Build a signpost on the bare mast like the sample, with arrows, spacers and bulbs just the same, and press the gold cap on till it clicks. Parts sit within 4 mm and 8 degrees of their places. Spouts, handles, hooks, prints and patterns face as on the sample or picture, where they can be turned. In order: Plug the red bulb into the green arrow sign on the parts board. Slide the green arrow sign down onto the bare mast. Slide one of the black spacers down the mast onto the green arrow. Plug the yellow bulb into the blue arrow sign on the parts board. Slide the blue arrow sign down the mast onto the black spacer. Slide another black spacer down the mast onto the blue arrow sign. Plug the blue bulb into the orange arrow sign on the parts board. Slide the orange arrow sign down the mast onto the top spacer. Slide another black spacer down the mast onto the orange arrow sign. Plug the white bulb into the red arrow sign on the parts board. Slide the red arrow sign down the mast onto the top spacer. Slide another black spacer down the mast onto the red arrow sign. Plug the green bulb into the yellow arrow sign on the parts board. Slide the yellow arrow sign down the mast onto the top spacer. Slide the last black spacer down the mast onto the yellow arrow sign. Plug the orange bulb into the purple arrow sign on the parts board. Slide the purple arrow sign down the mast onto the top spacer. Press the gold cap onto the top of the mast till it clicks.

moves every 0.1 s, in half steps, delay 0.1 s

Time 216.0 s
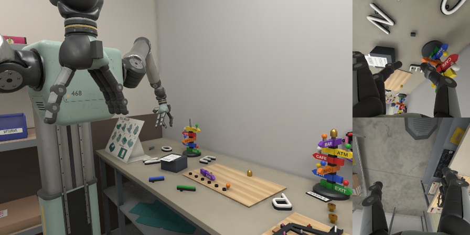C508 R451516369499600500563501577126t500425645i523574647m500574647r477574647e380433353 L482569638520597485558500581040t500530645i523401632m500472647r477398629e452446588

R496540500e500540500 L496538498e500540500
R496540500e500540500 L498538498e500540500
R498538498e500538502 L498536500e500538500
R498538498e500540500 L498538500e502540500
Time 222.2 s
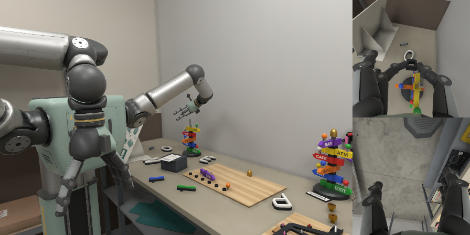C508 R452559369499600500563501577126t500425645i523574647m500574647r477574647e379477353 L512554652441552562573500569018t500519645i523422645m500483646r477422645e521493536

L524506501527506523500e528570491
L510502500516504514500e516542498
L502500498508502506500e508522500
L500498498504502504500
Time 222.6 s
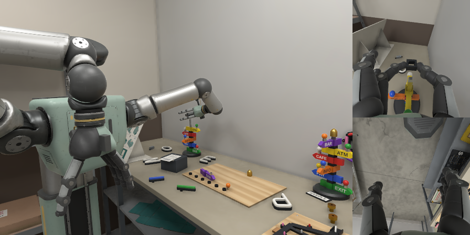C508 R452559369499600500563501577126t500425645i523574647m500574647r477574647e379476353 L518554653437527573575500566018t500519645i523423645m500483646r477422645e528507535

L500498500e502508506
L500498500502500500500e498502512
L498500500502500500500e496500508
hold
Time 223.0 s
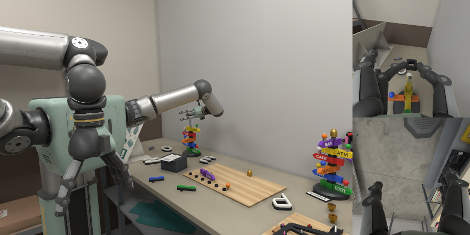C508 R452559369499600500563500577126t500425645i523574647m500574647r477574647e379477353 L519554653437524574576500565018t500519645i523423645m500483646r477422645e528508536

hold
hold
hold
hold
L504500488498500498500
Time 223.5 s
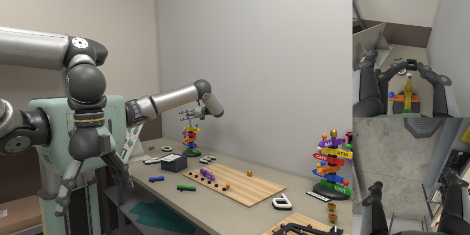C508 R452559369499600500563500577126t500425645i523574647m500574647r477574647e379477353 L519555653437524574576500565018t500519645i523423645m500483646r477422645e528508536

L509504478496502498500e496484496
L509512478498502498500e494488502
L506520484498500498500e496500506
L502522494e500510508
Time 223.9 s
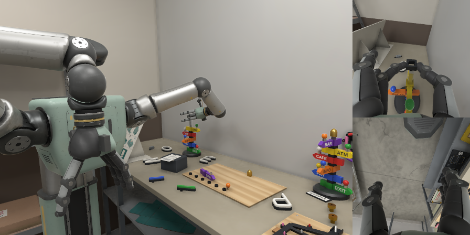C508 R452559369499600500563500577126t500425645i523574647m500574647r477574647e379477353 L521556650438526574577500564018t500519645i523423645m500483646r477422645e527506536

L498520498e500510510
L496512500
hold
hold
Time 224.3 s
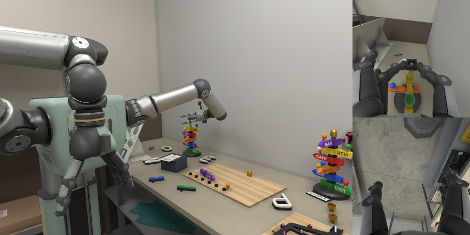C508 R452559369499600500563501577126t500425645i523574647m500574647r477574647e379476353 L522560649438526574577500564018t500519645i523423645m500483646r477422645e527507538

hold
L496510498496502496500t500488495m500517493r500501500
L498522500494502494500t500489496m500516494e492494516
L498530500488500490500m500515495e485488528
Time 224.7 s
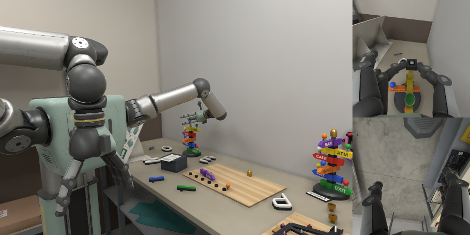C508 R452559369499600500563501577126t500425645i523574647m500574647r477574647e379476353 L522561649439527574577500564019t500520645i523423645m500483646r477422645e526506538

L498534500486500486500m500514495
L496532500486500486500t500490497
L496526500486500488500
L496522500m500514495
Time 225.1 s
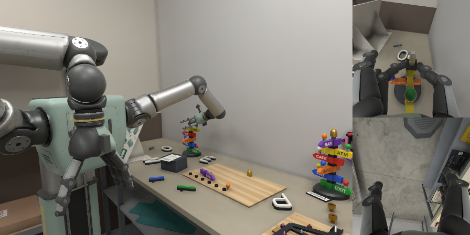C508 R452559369499600500563500577126t500425645i523574647m500574647r477574647e379477353 L522570649442541570577500564019t500519645i523423645m500483647r477423645e523503544

L498518498
L498510498m500513495
hold
hold
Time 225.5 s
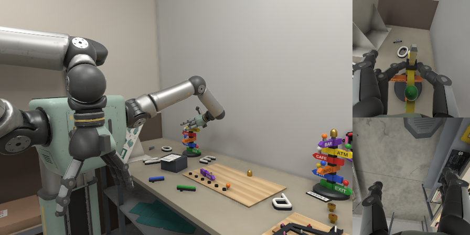C508 R452559369499600500563501577126t500425645i523574647m500574647r477574647e379477353 L522573649443543569577500564019t500519645i523423645m500483647r477423645e522503546

hold
Lt500495498m500507498
Lt500499500m500500501
Lt500501500m500499500
hold
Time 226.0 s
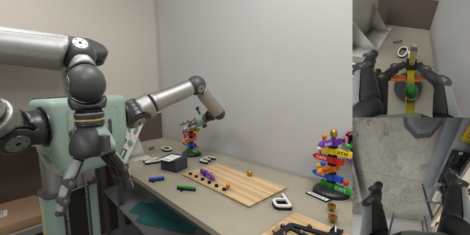C508 R452559369499600500563501577126t500425645i523574647m500574647r477574647e379477353 L522573649443543569577500564020t500520645i523423645m500482647r477423645e522503546

L496498500t500501500m500499499
L496498500500500498500t500501500i500498499r500498499
Lt500505499i500497499m500495499r500497499
Lt500507500i500487493m500493500r500486493
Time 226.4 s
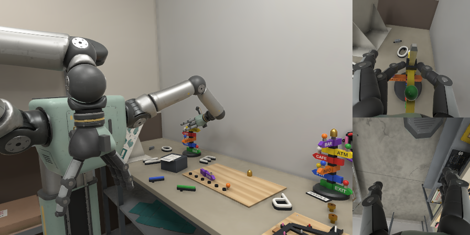C508 R452559369499600500563501577126t500425645i523574647m500574647r477574647e379477353 L522573649443544569577500564023t500521645i523423645m500481647r477423645e522503546

Li500482489r500483491
Lt500503500i500483489r500484490
Li500488491r500489492
Li500492494r500495496
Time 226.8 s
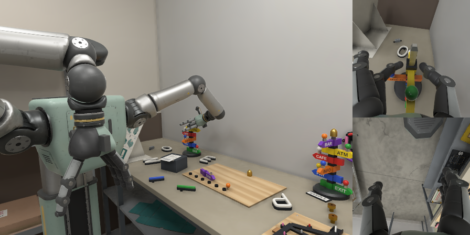C508 R452559369499600500563500577126t500425645i523574647m500574647r477574647e379477353 L522573649443544569577499564035t500527645i523406636m500474647r477405636e522502546

L496488500
L496474500i500497497r500496496
L496454498r500496497
L498436496498500500500
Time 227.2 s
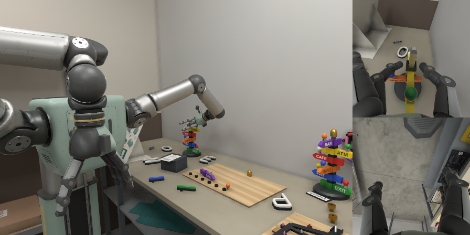C508 R452559369499600500563501577126t500425645i523574647m500574647r477574647e379477353 L522572649443544569577499564036t500527645i523398630m500474647r477401632e522501545

L500428496
L500438494500498498500
L506458488498496496500
L517482478496496496500
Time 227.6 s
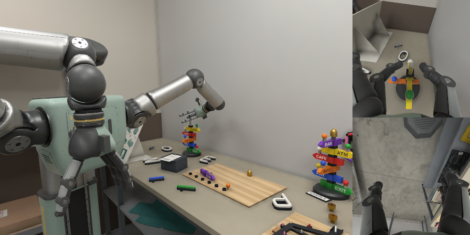C508 R451559369499600500563500577126t500425645i523574647m500574647r477574647e379477353 L523558648443545569577499564036t500528645i523398629m500474647r477398629e520494542

L527502463494492494500
L534518445490488490500
L538528427488486488500
L538536411486484486500
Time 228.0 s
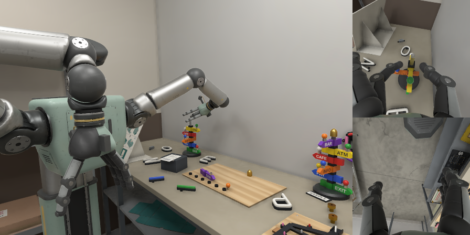C508 R452559369499600500563501577126t500425645i523574647m500574647r477574647e380477353 L529557640441551563573499568036t500528645i523398629m500474647r477398629e521494539

L535538399486484484500
L531538391486484484500
L525538389486484484500
L521540389488484484500
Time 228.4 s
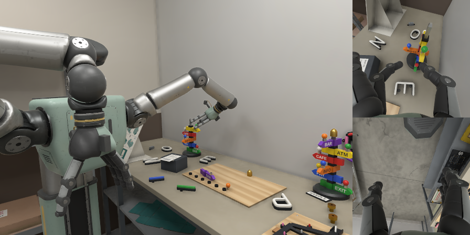C508 R452559369499600500563501577126t500425645i523574647m500574647r477574647e379477353 L537566618441563550564499576036t500528645i523398629m500474647r477398629e522493534

L515540390488484484500
L511538388488486486500
L509536388490486486500
L509536388492486486500
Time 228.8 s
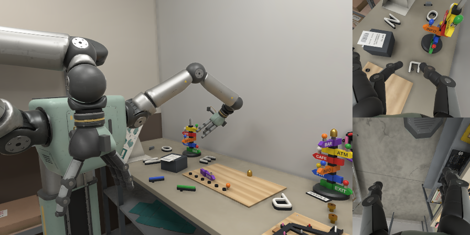C508 R452559369499600500563501577126t500425645i523574647m500574647r477574647e379476353 L542576593444573538555500583036t500528645i523398629m500474647r477398629e520488532

L507538386492486486500
L505540386492486486500
L505540388492488486500
L507538386492488486500
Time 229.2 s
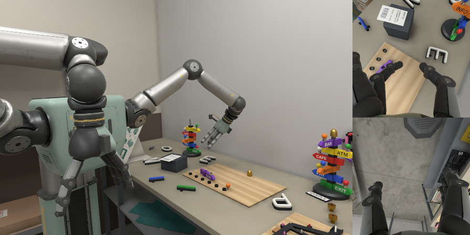C508 R452559369499600500563501577126t500425645i523574647m500574647r477574647e379476353 L544584568448581528547499588036t500528645i523398629m500474647r477398629e516484535

L507538386492488486500
L507538388492488486500
L507540388494488486500
L509542388494488486500
